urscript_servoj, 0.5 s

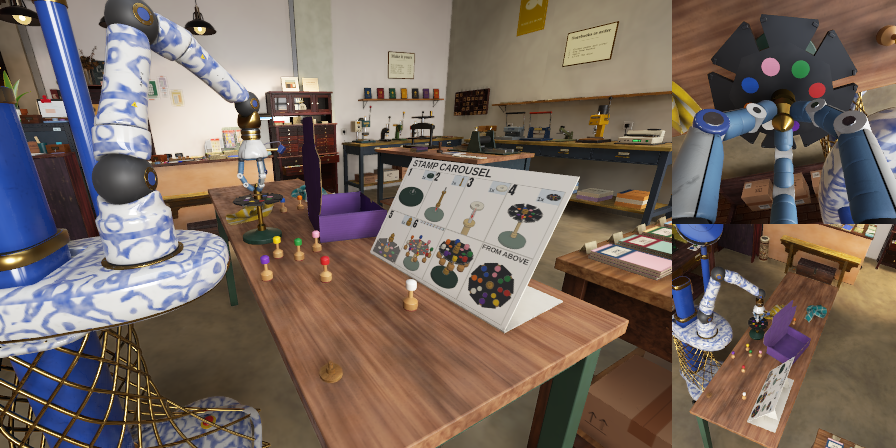R joints -80 15 -33 113 10 55 164, 310 307 999, 0 0 -100, -54 -84 0, 15, tips 0 -16 146, 13 8 146, -14 8 146. Torso joints 532. Base. Camera 350 -720 1191, 20 93 -32, 98 -22 -4
servoj([-1.3909, 0.2697, -0.5777, 1.9693, 0.1777, 0.9524, 2.8661])
rq_move(228)
set_thumb([0.000, -0.016, 0.146])
set_index([0.013, 0.008, 0.146])
set_middle([-0.014, 0.008, 0.146])
set_torso([0.532])
set_base([0.000, 0.000, 0.0000])

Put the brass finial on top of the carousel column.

servoj([-1.3229, 0.2671, -0.4982, 1.9763, 0.1547, 0.9346, 2.4785])
rq_move(181)
set_thumb([0.000, -0.028, 0.147])
set_index([0.024, 0.014, 0.147])
set_middle([-0.025, 0.015, 0.147])
